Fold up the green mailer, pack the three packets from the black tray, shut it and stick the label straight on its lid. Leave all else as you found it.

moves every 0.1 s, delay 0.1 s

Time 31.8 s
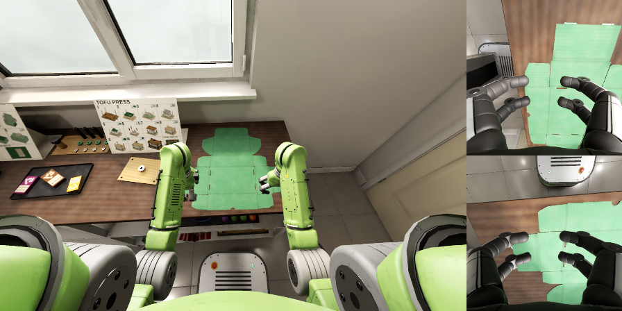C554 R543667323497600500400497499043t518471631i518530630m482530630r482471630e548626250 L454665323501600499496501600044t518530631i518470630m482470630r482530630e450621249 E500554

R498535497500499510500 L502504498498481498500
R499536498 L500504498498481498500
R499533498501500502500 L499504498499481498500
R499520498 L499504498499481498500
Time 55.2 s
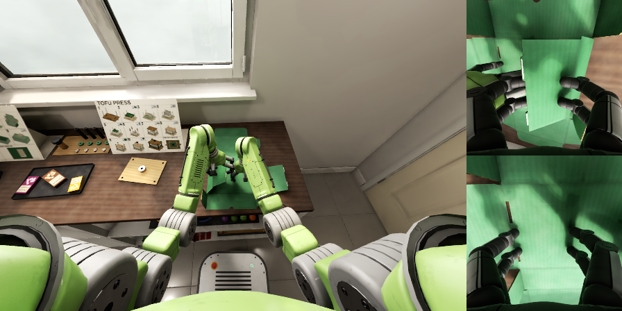C554 R512687352500600501400500498080t518452646i518548646m482548647r482452647e536632279 L484666349524597500403524499043t518529631i518470631m482470631r482529630e456632279 E500554

L467472501499500505500r500501501
L466473501499500504500
L468475502r500501500
L480484502
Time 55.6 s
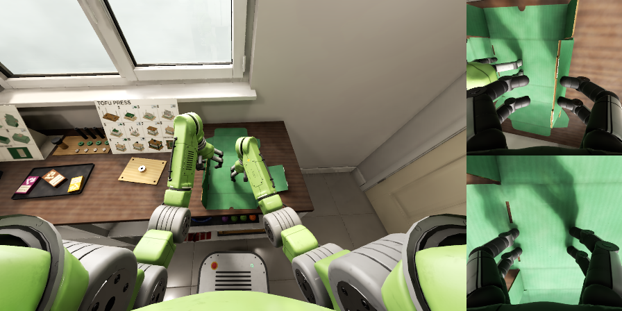C554 R512687352500600501400500498080t518452646i518548646m482548647r482452646e536632279 L469652349518598500402518499043t518530631i518470631m482470631r482530631e452619279 E500554

L492495502
Ri500500502m500501500
Rr500506502
hold
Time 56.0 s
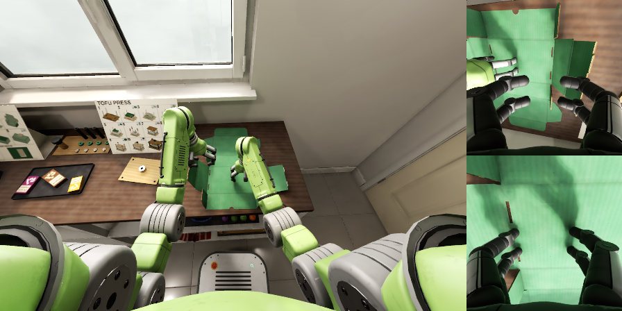C554 R512687352500600501400500498080t518452646i518548646m482548647r482452646e537632279 L466649349518598500402518498043t518530631i518470631m482470631r482530630e451617279 E500554

Rm500500499
Ri500500501m500499500 L500501502
L500502504
hold
L500502503
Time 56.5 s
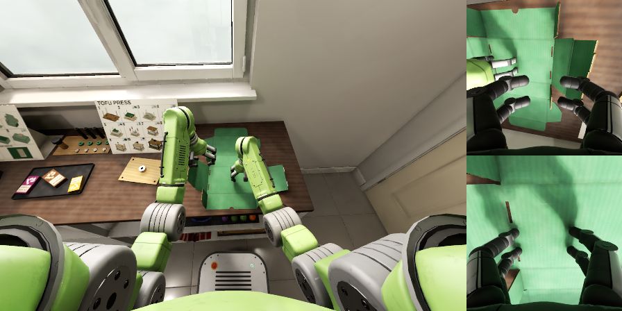C554 R512687352500600501400500498079t518452646i518548647m482548647r482452647e537632279 L466650350518598500402518499043t518530631i518470631m482470631r482530630e451617279 E500554

hold
hold
R501494498t500501500i500499501m500498500r500505501e501504498 L510503502500500504500t500501500i500499500m500498500r500501500e506492498
R503474499t500507496i500493496m500493495r500508497e500505499 L519506503500500507500t500505504i500493506m500493506r500507506e511490499
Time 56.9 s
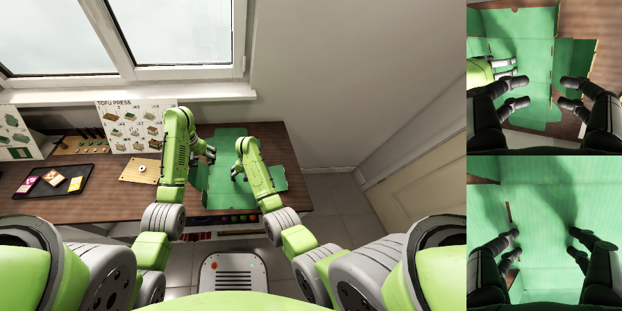C554 R512687351500600501400500498080t518452646i518548647m482548647r482453647e537632279 L466650350517599500401517498043t518530631i518470631m482470631r482530630e451617279 E500554

R509459501500500501500t500511491i500490491m500488489r500510488e500502502 L524508503500500509500t500509510i500487513m500487513r500511513e513493501
R518460498499500502500t500511488i500489488m500487485r500511484e502499504 L523509500500500508500t500516515i500488513m500489513r500511513e513497503
R532473497499500503500t500511488i500489487m500490488r500509487 L520512498501500507500t500513511i500489510m500489510r500511510e511502503
R543489498500500505500t500511496i500491499m500493500r500506501 L515517499501500505500r500507505
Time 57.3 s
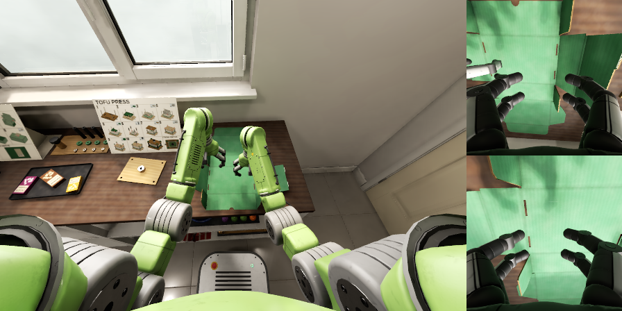C554 R518671350498600500400498498055t518465636i518536637m482533634r482467635e538632278 L475653349505600499400505499069t519543644i518457643m482457643r482542643e456613277 E500554

R549499499500500505500t500496504i500500498m500500498r500499498 L510522500500500503500
R549502499499500505500t500496501i500499497m500499498r500501498 L505524500500500502500t500501500
R549501500499500504500t500496498i500500495r500500496 L502524500
R548502499500500504500t500504494i500498497r500501498 L500524499
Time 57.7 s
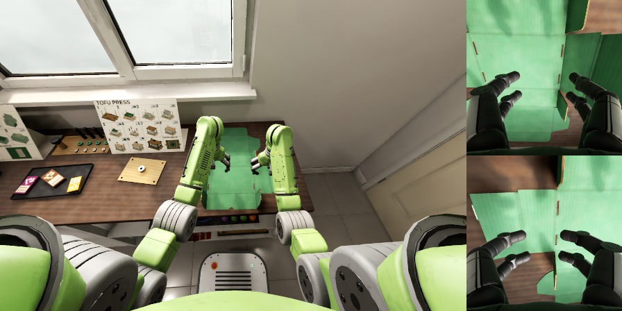C554 R538671350490599499401490498049t518466636i518531633m482530631r482470632e545632277 L478663350500600499400500498079t519548647i518453647m482452647r482548647e459618278 E500554

R548502498500500504500t500508496i500492497m500490497r500508496 L500524498
R546506498500500504500t500514493i500482492m500481492r500518491 L500524498
R537519499500500503500t500499500i500499499m500499500r500501500 L500524499
R525530499t500496501i500507502m500508503r500493503 L499524499
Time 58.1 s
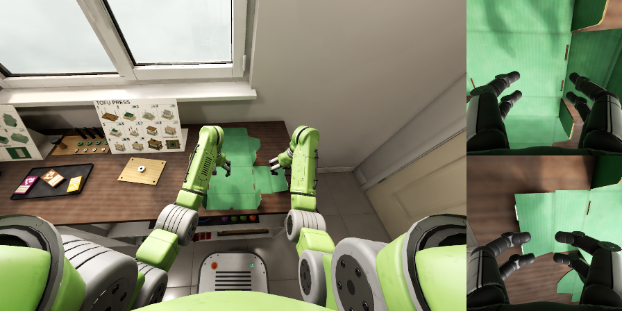C554 R558674350483599500401483498027t518476629i518520627m482518626r482481626e553632277 L479674350500600499400500499079t519548647i518453647m482452647r482548647e459623277 E500554

R512522499500500500500t500494502i500511504 L499524499
R503508499 L499522499
L499514499
hold
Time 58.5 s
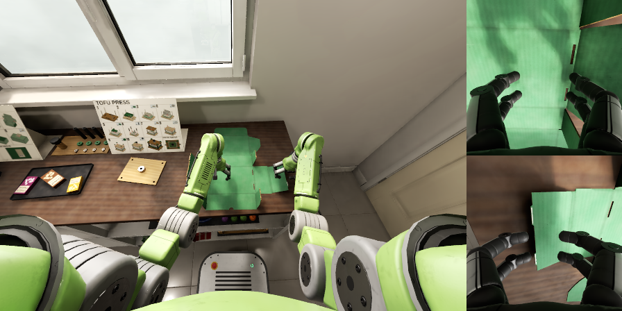C554 R562681349482598499402482498043t518470631i518529630m482529631r482471631e556634276 L479683350500600499400500499079t519548647i518453647m482452647r482548647e458627276 E500554

hold
hold
hold
hold
R499499500 L499499498
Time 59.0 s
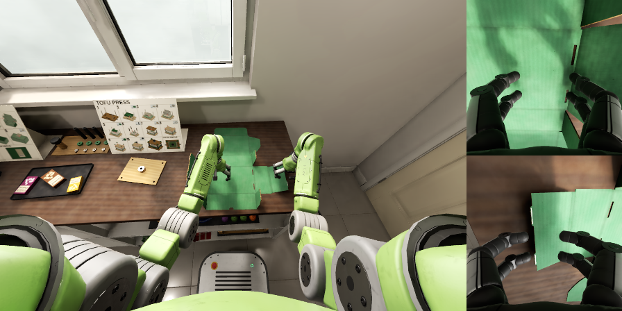C554 R562681350482598499402482498043t518470630i518530630m482529631r482470631e556634276 L479684350500600500400500499079t519548647i518453647m482452647r482548647e458628276 E500554

L499498497
R499499499 L499498497
hold
hold
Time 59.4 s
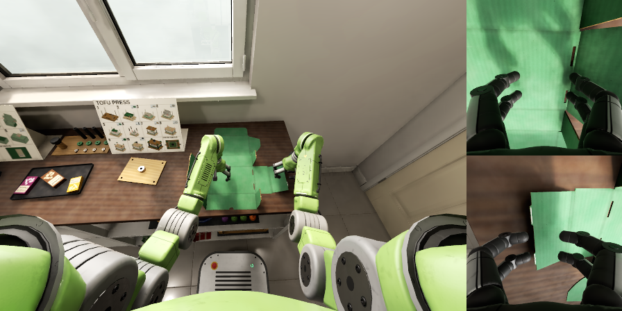C554 R562681350483598499402482498043t518470630i518530630m482529631r482470631e556634276 L479683349500600500400500499079t519548647i518453647m482452647r482548647e458628275 E500554

hold
R499507499 L500505499
R498515499 L500509499
R497518499 L500510499
R497516499 L500509499
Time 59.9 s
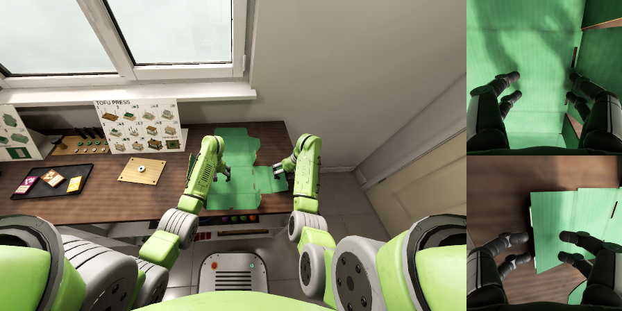C554 R562685350483598499402482498043t518470630i518530630m482529631r482470631e555635276 L479686349500600500400500498079t519548647i518453647m482452647r482548647e458628275 E500554

R491510499 L499510498
R484504499 L499514498
R479501500 Li500499500m500499500
R477499501 L498514498r500498501
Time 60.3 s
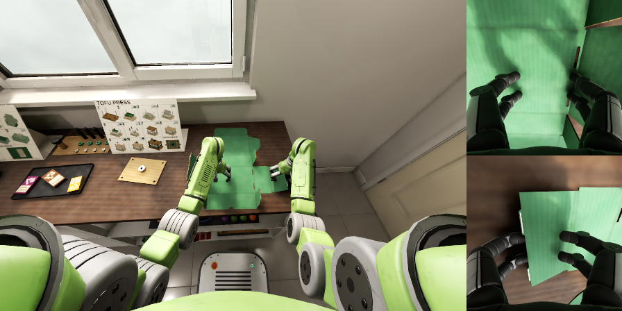C554 R558689350483598499402483498043t518470630i518530630m482529631r482470631e554636276 L479687351501600501400501498078t519548647i518453646m482453646r482549646e458629277 E500554

R476497501 Li500498501r500497501
R476493501
R476482501 Lm500498501
R476470501 Lr500496502
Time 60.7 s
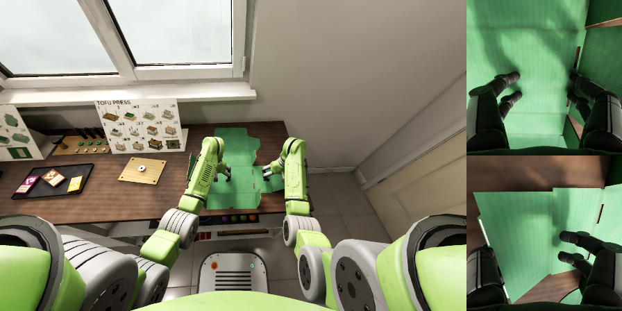C554 R547687350483599499402483498044t518470631i518530630m482529631r482470631e550637276 L479687351500600501400500498078t519548647i518453646m482453646r482549646e458629277 E500554

R473466500t500499501i500499500m500499500 Lt500499500
R471467500t500503500i500494498m500494498r500507498 Li500497502
R467471501t500506498i500489496m500489496r500512496 Lm500497501
R464476501499500501500t500508497i500488496m500488495r500514495 Lr500495502
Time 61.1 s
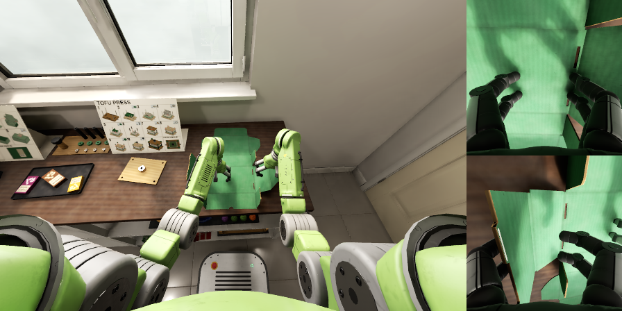C554 R538674350483599500401483498044t518468631i518528630m482528630r482469631e548634277 L479686351500600501400500498078t519548647i518453646m482453646r482549646e458629277 E500554

R461483500499500503500t500504499i500494498m500494498r500508497
R459488501499500504500t500497501i500509503m500509503r500494502e489495504 Li500497501
R458494501500500505500r500490504e489497503
R461500501500500505500t500496501m500510503r500489504
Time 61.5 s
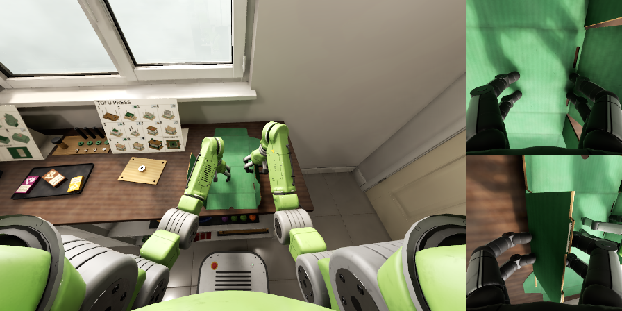C554 R522666350480598499402480498030t518474630i518520627m482520628r482477628e543632279 L479687351501600501400501498078t519547647i518453647m482453647r482548646e458629277 E500554

R475502501r500493502 Lm500497500r500495502
R493499502t500499501r500499500
R511489502500500500500r500502499
R523479502500500498500t500501500r500503499
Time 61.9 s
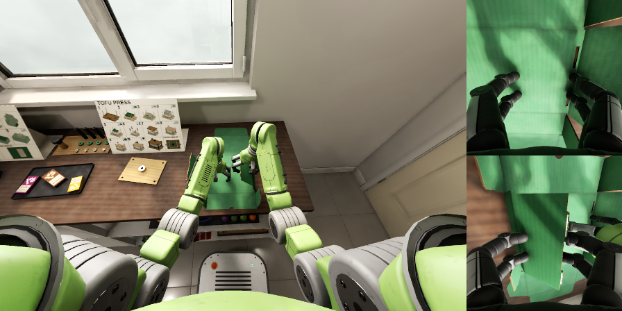C554 R512665350476597499403476498044t518469631i518529630m482529630r482467631e541631280 L479687351500600501400500498079t519547647i518452647m482452647r482548647e458629277 E500554

R530477502500500496500t500501499
R532479502500500495500
R532479503499499496500 Lm500498500r500495501
R530479503
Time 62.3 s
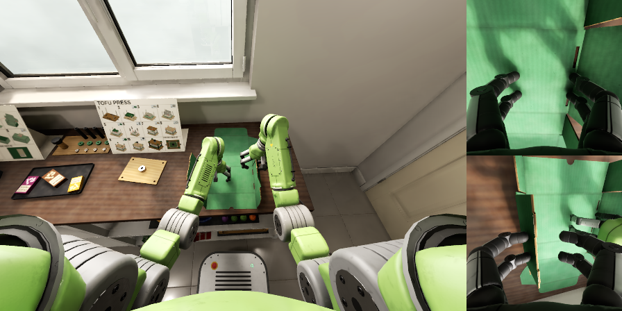C554 R523656350481598500402481498043t518470631i518529630m482530630r482470631e543625280 L479687351500600501400500498079t519547647i518452647m482452647r482548647e458629277 E500554

R519487502
hold
Re500492496 Le500504499
hold
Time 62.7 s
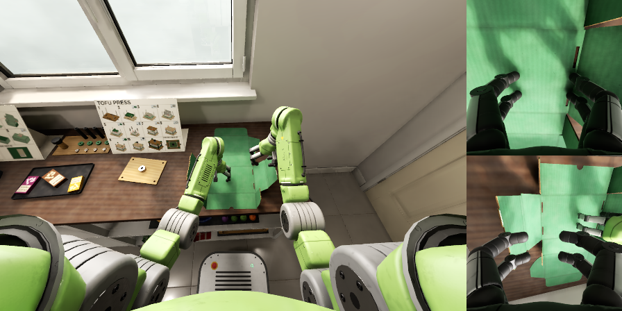C554 R531650350482598499402482498043t518470630i518529630m482530630r482470631e546618280 L479687351500600501400500498079t519547647i518452647m482452647r482548646e458629277 E500554

hold
hold
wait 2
R501501503
R501502504
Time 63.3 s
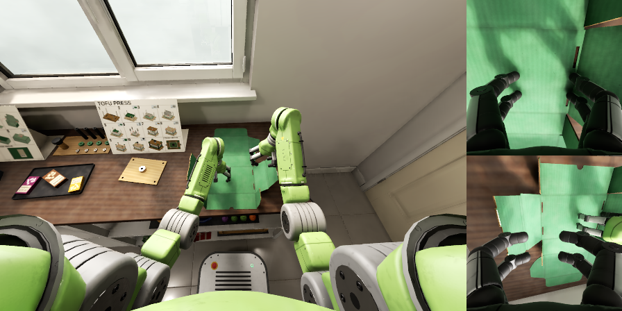C554 R531651350482598499402482498043t518470630i518529630m482530630r482470631e546617279 L479687351500600501400500498079t519547647i518452647m482452647r482548646e458630277 E500554

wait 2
Li500497501
R500501502
R499501499500500499500t500498501i500503501m500503501r500498501 L500513498m500499499
R497503483500500496500t500494506i500509508m500509508r500492508 L501504498
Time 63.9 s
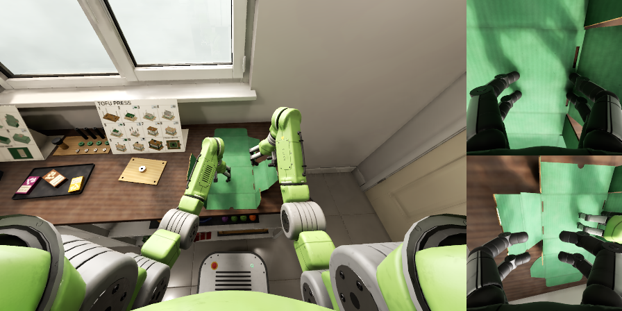C554 R531651351482598499402482498043t518470630i518529630m482530630r482470631e546617280 L479687351500600501400500498079t519547647i518452647m482452647r482548646e458630277 E500554

R495506465500500493500t500489513i500514516m500514516r500487516 L504496498r500494502
R494507454500500492500t500489514i500511514m500510514 L513494497m500501500r500494501
R494507451500500492500i500506508m500506508r500494508 L522494495i500500499r500497500
R495514455500500493500 L526496494i500502499m500501501r500503499
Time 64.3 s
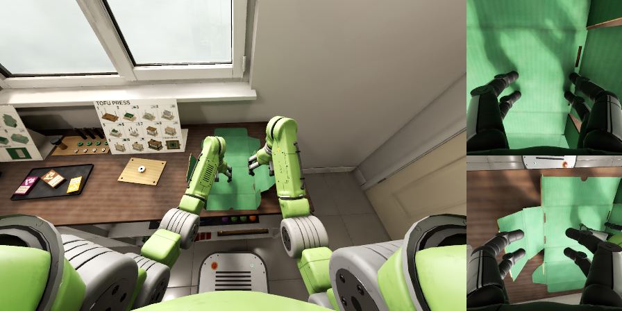C554 R530654334492600500400492498070t518458644i518544645m482544645r482456646e545619260 L483686349500600499400500499081t519547647i518450648m482452646r482543648e460629275 E500554

R496524462500500494500 L525498496r500504499
R497536477499500496500 L515500499r500504499
R498541492499500498500t500499500
R499528499
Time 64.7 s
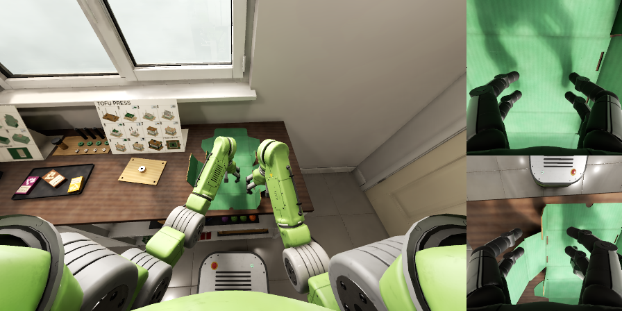C554 R528663323499600500400499498071t518457646i518544646m482544647r482456647e546626252 L490685349500600500400500498079t519547647i518452647m482452647r482546647e462629278 E500554

Rt500499500 Lr500501500
hold
hold
hold
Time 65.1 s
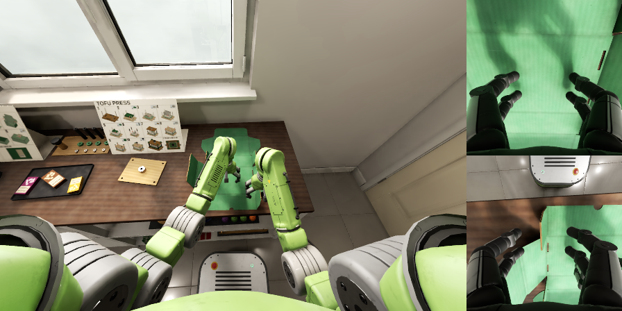C554 R528670322500600500400500498072t518456646i518544646m482544647r482456647e546630250 L491685348500600499400500498079t519547647i518452647m482452647r482547647e463629276 E500554

hold
R499500499
R499499497
hold
